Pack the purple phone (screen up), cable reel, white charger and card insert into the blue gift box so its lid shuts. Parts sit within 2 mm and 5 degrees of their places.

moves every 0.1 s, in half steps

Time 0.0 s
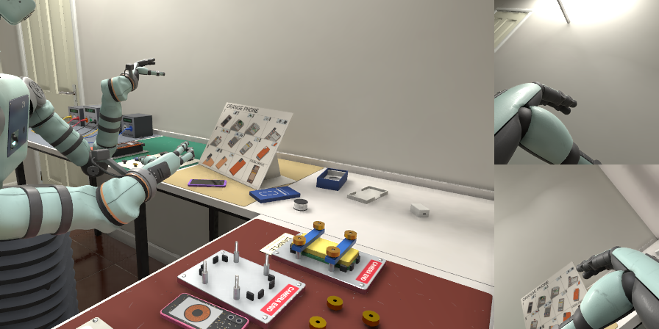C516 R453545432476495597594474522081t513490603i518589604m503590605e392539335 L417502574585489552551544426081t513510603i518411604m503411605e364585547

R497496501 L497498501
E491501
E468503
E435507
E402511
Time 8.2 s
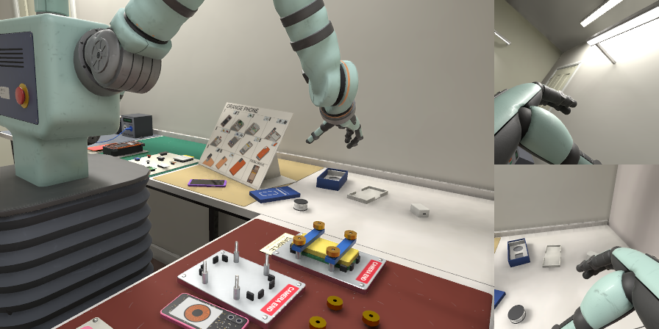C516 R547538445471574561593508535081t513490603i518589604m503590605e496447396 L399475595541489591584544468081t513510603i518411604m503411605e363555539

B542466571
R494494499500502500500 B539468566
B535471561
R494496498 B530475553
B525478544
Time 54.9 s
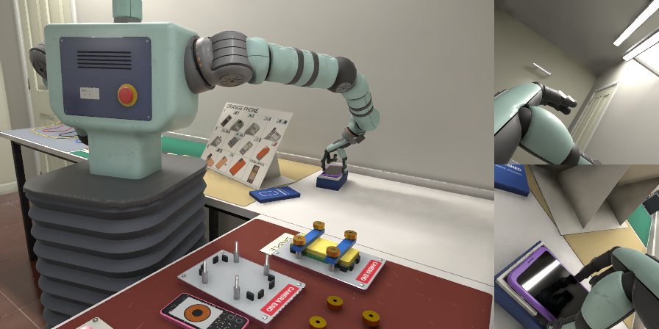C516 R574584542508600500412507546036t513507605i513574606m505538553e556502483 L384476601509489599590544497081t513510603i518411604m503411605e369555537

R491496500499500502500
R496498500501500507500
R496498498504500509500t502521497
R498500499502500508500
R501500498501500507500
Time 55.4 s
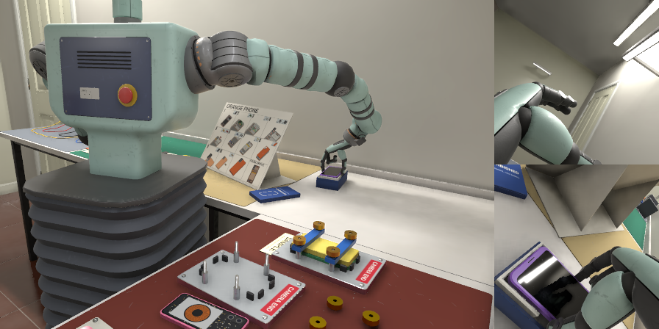C516 R574584543503600501411502546036t513507605i513574606m505538553e555506485 L384476601509489599590544497081t513510603i518411604m503411605e369555537

R500498500500500504500
hold
hold
R497496496t501516499i501484499
R499496497t500505500i500495500
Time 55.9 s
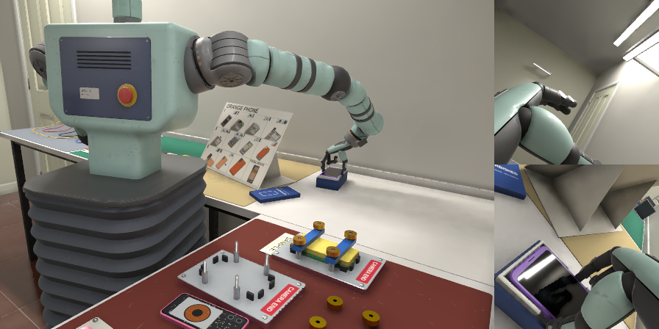C516 R574585543500600501411499546036t513507605i513574606m505538553e553508486 L384476601509489599590544497081t513510603i518411604m503411605e369555537

Rt500499500i500501500
Rt500499500i500501500
Rt500498500i500502500
Rt500498500i500502500
Rt500493500i500506500m500500501
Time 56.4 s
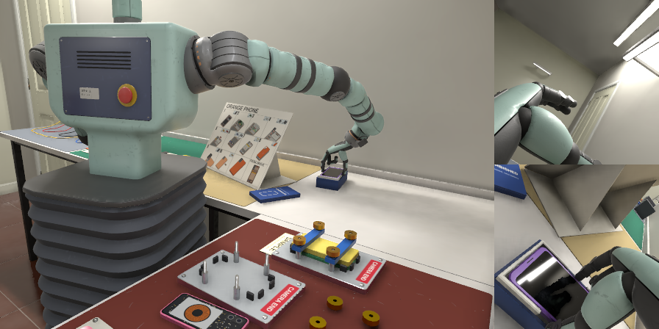C516 R574585543500600501411499546041t513504605i513577605m505538553e553509487 L384476601509489599590544497081t513510603i518411604m503411605e369555537

Rt500489500i500509500m500499505
Rt500491500i500506500m500500505
Rm500500505
R496494498t500497500i500502500m500500505
R496488498t500495499i501504499
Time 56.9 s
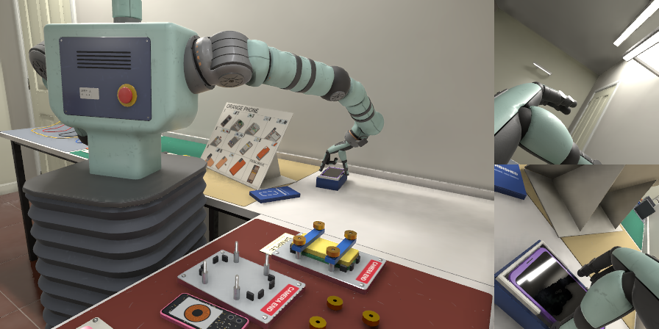C516 R574585543500600501411500546056t513493604i512585605m505537560e553508487 L384476601509489599590544497081t513510603i518411604m503411605e369555537

R496478498m500499503
R496464498i500504499
R494456494500502500500m500500501
R475464475501512498500
R452474455505520496500
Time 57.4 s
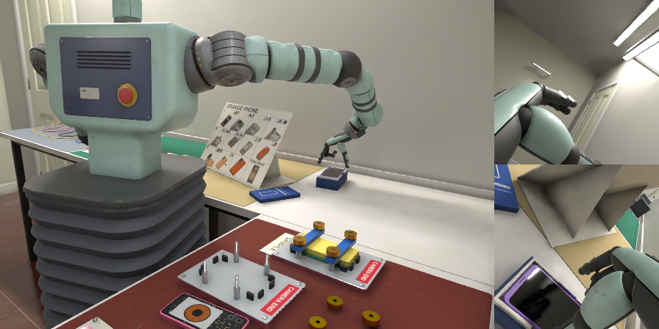C516 R571577540502600501414501551060t513489603i513588604m505537562e558499479 L384476601509489599590544497081t513510603i518411604m503411605e369555537

R439478437507526495500
R439480423509530496500
R457494412508528498500
R473512408506526497500
R461520417506528497500
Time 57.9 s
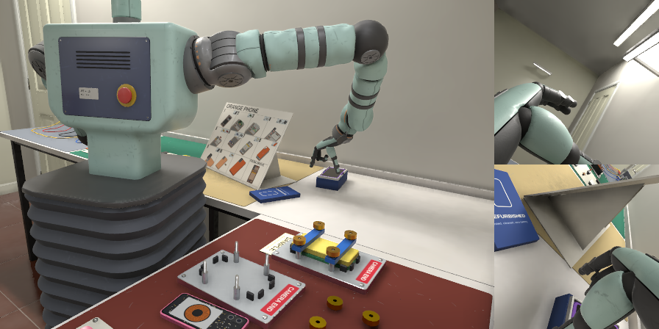C516 R560577518508599508431500572060t513489603i513588604m505537562e561485450 L384475601509489599590544497081t513510603i518411604m503411605e369555537

R437520431506530497500
R417518452505528496500
R405512469505524496500
R406504485506520497500
R415500492505518498500
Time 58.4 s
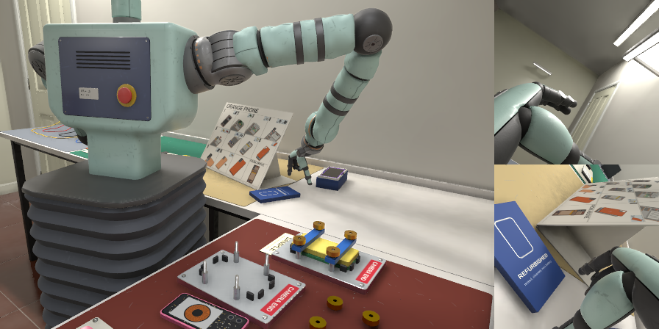C516 R537581509513598511450497586060t513489603i513588604m505537562e559480443 L384476601509489599590544497081t513510603i518411604m503411605e369555537

R438500493501514498500
R455500494501508498500
R475498495
hold
R498496499500500500500
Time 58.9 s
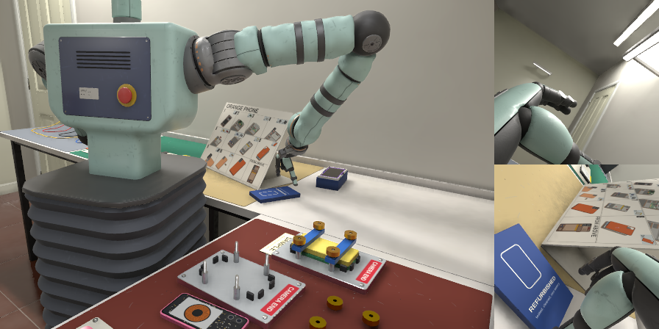C516 R529581508515598511455497589060t513489603i513588604m505537562e560481447 L384475601509489599590544497081t513510603i518411604m503411605e369555537

hold
hold
R498498499
hold
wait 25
R485512506e505520516
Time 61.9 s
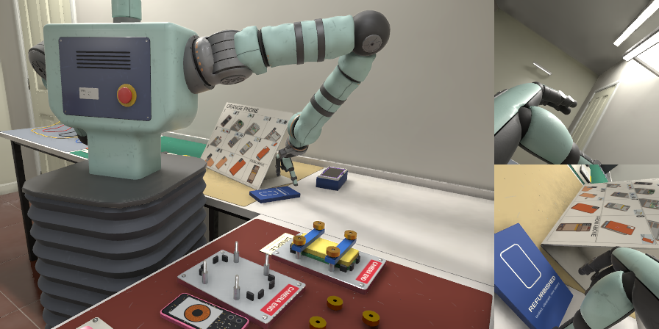C516 R529582508515598511455497589060t513489603i513588604m505537562e560481447 L384475601509489599590544497081t513510603i518411604m503411605e369555537

R473530508e509538530
R472536501e507540533
R478534495
R483528493
R486520492
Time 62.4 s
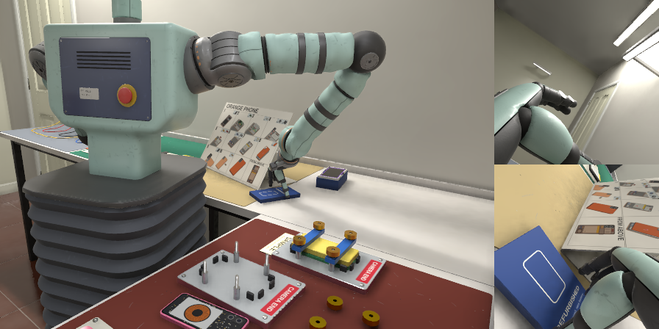C516 R523592508515598510455497589060t513489603i513588604m505537562e562490454 L384476601509489599590544497081t513510603i518411604m503411605e369555537

R489510494
R495504497
hold
R498498499
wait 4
R499498497
hold
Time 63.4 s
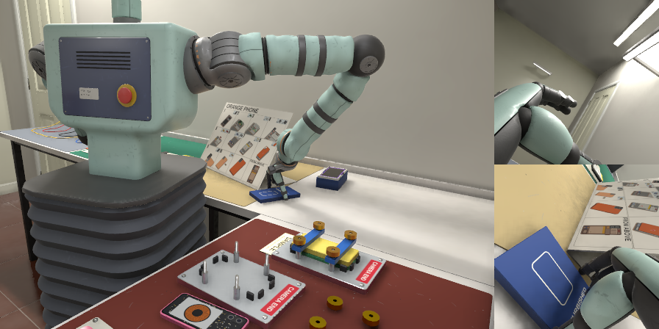C516 R522593508515598511455497589060t513489603i513588604m505537562e562492455 L384476601509489599590544497081t513510603i518411604m503411605e369555537

hold
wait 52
Rt500509501i500495501
Rt500510501
Ri500495501
Rt500503501
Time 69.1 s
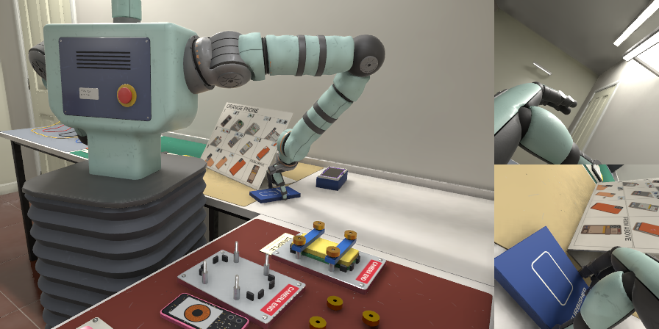C516 R522593508515598511455497589051t513496604i513582606m505537562e562492455 L384476601509489599590544497081t513510603i518411604m503411605e369555537

Rt500507502i500496501m500500499
R498498499t500513502i500491502m500500497
R498496499t500517502i500489502
R501492498m500500497
R504486497m500500497
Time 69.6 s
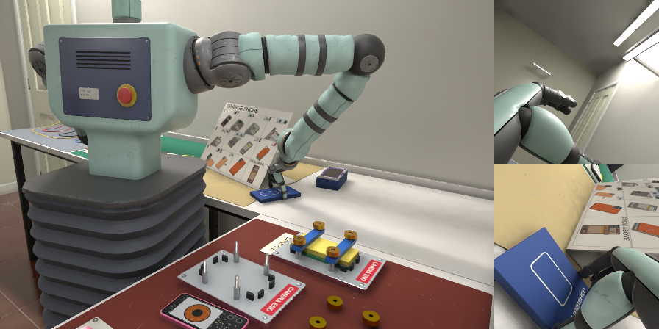C516 R523592508515598511455497589048t513498605i513581606m505537559e562491454 L384476601509489599590544497081t513510603i518411604m503411605e369555537

R507474495i500489502
R518466496m500500497
R539464499500494500500
R561464501498488499500
R579460507498486499500m500500498
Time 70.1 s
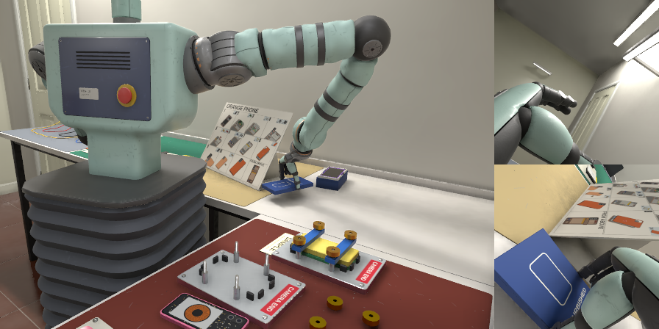C516 R534584508514598511449498586048t513498605i512581606m505537556e560483446 L384476601509489599590544497081t513510603i518411604m503411605e369555537

R586458513498482499500
R589458521498478499500
R586462531498476499500m500501498
R578470545499472497500
R569478561497470496500e512524550
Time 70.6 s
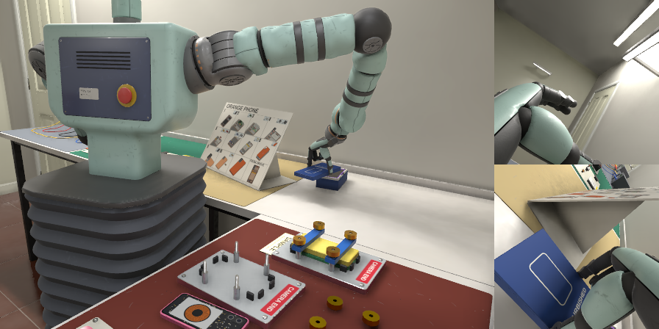C516 R558575517513598513431500572049t513498605i512581606m505538553e559480444 L384475601509489599590544497081t513510603i518411604m503411605e369555537

R563486573496470498500e512532570
R555496578498470499500
R551504582499472497500
R544512579497476496500
R534518571499482497500
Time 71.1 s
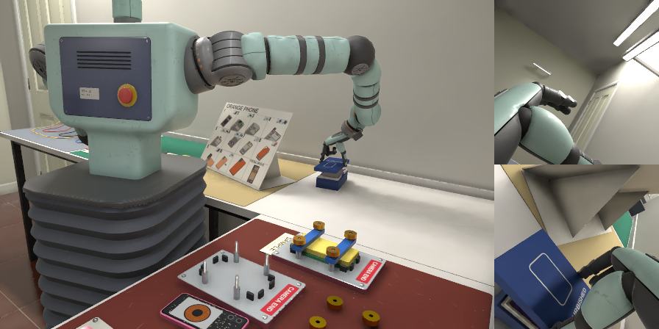C516 R572576539510599513414502551049t513498605i512581606m505538553e560491468 L384476601509489599590544497081t513510603i518411604m503411605e369555537

R522518560499486497500
R511516542499490497500
R505510528501494498500
R500504512
hold
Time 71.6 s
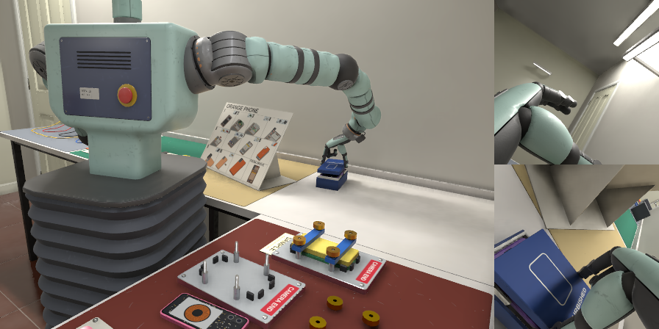C516 R575580548510599514411502545049t513498605i512581606m505538553e556501482 L384476601509489599590544497081t513510603i518411604m503411605e369555537

hold
hold
R496500491491502504500
R494506485484502507500
R495508488488500505500
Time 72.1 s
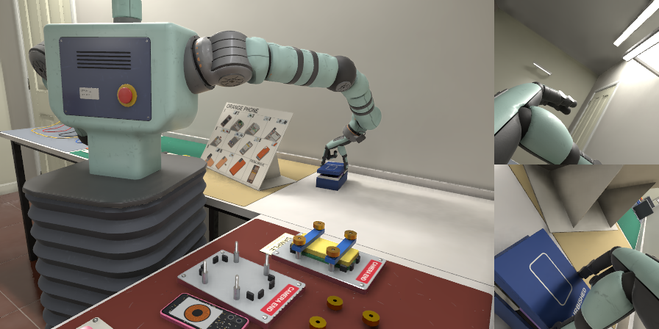C516 R575582546507600507411502546049t513498605i512581606m505538553e556502484 L384476601509489599590544497081t513510603i518411604m503411605e369555537

R497508494
R497504494
R496500491
R498498492
R500498496503500499500
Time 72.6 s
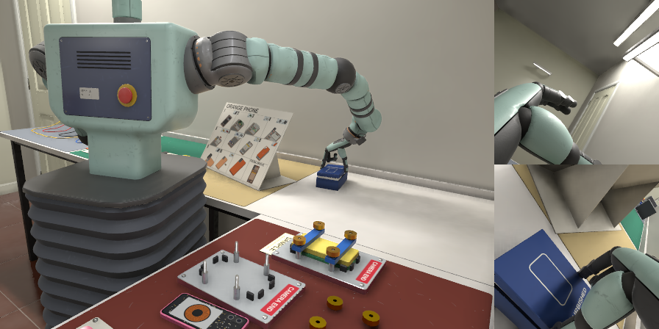C516 R575583545506600506411503546049t513498605i512581606m505538553e555503484 L384475601509489599590544497081t513510603i518411604m503411605e369555537

R500500496505500503500
R500500496507500504500
R499504497507500504500
R499504497507500504500
R498502499
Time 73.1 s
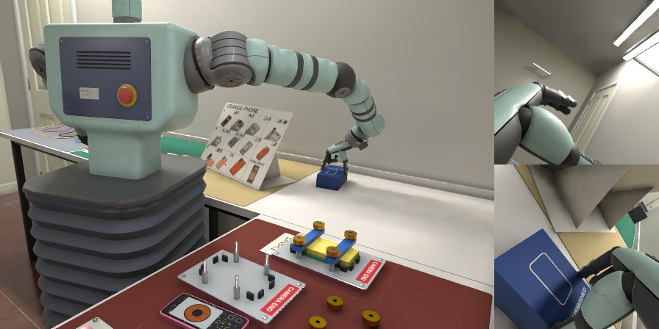C516 R575585545503599512411497545049t513498605i512581606m505538553e555506483 L384476601509489599590544497081t513510603i518411604m503411605e369555537

hold
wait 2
Rt500507501i500494501
R496500498t500501500i500501500
Rt500499500
Rt500499500i500502499
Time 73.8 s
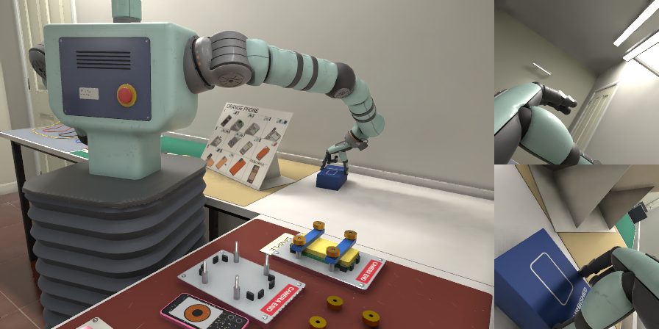C516 R575585545503599513411497546052t512496605i512583606m505538553e555506483 L384476601509489599590544497081t513510603i518411604m503411605e369555537

Rt500499500
Rt500498500i500502499
R497488496t500497500
R497478496i500503499
R498464499
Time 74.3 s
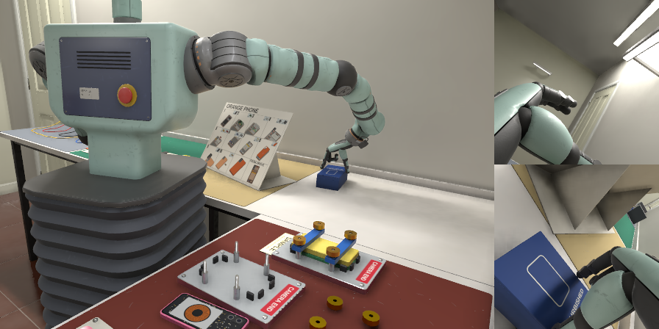C516 R575583544503599512411497545055t512493604i512582606m505538553e556505482 L384476601509489599590544497081t513510603i518411604m503411605e369555537

R496454495t500499500m500500501
R486452479t500498500i500505499m500499504
R478456461t500498499i500505498m500500505
R472456448i500505498m500500505
R468450442t500498499m500500505
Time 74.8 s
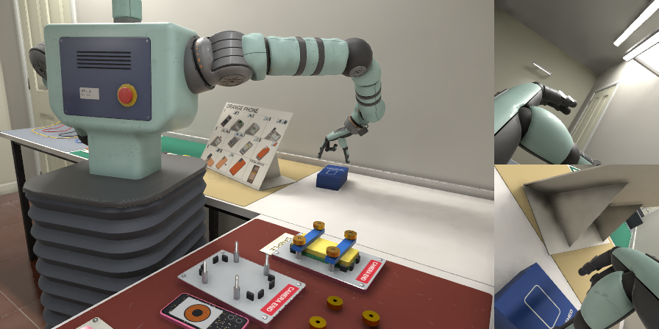C516 R571571536503599513411497546059t512491603i512587604m505537558e560492470 L384475601509489599590544497081t513510603i518411604m503411605e369555537

R467450439m500499504
R466450441t500499500m500499504
R471456450
R477464458
R482472467
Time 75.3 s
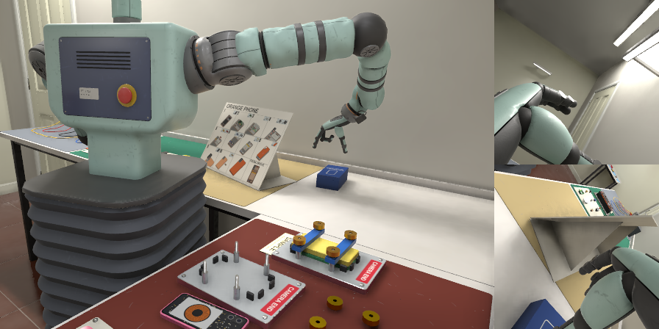C516 R564560522503599513411497546060t512489603i512588604m505536562e560481452 L384476601509489599590544497081t513510603i518411604m503411605e369555537

R486480476
R491488488
hold
hold
hold
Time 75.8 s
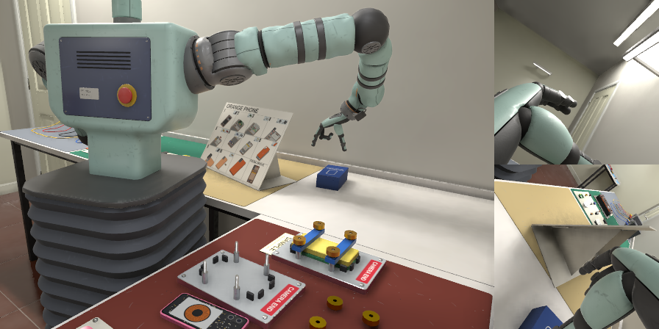C516 R562558520503599513411497546060t512490603i512588604m505536563e560479448 L384476601509489599590544497081t513510603i518411604m503411605e369555537

hold
hold
hold
hold
hold
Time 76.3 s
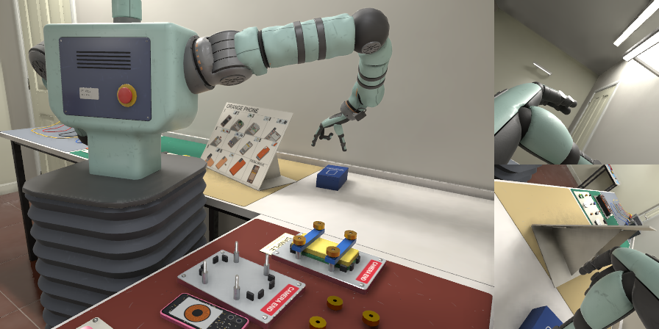C516 R562558520503599513411497545060t512490603i512588604m505536563e560479448 L384476601509489599590544497081t513510603i518411604m503411605e369555537

hold
hold
hold
hold
hold
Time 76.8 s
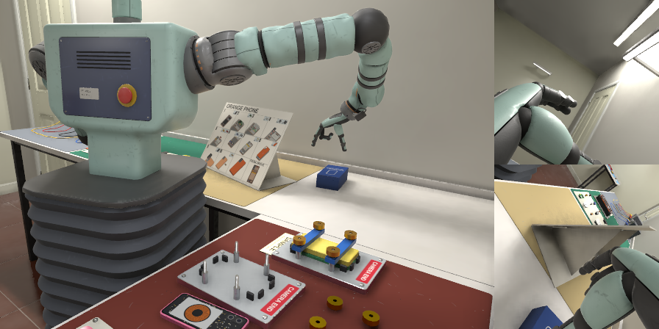C516 R562558520503599513411497545060t512490603i512588604m505536563e560479448 L384476601509489599590544497081t513510603i518411604m503411605e369555537

done
